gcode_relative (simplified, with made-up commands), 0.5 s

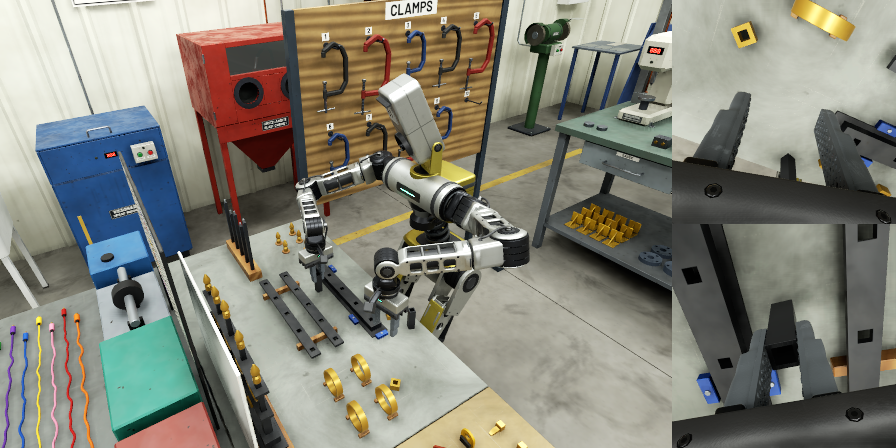R 434 -80 75, 0 0 -100, 100 4 0, 20. L 446 316 181, 0 0 -100, 19 -98 0, 50. Base. Camera 955 956 1019, -43 -73 -53, -85 53 -4

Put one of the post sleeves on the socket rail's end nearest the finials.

T1 G91 G1 X-38.6 Y-76.4 Z38.0 A-0.1 B0.1 C-2.0 S0.4
T2 G91 G1 X4.3 Y36.6 Z-23.1 A-0.1 B0.1 C19.0 S50.1
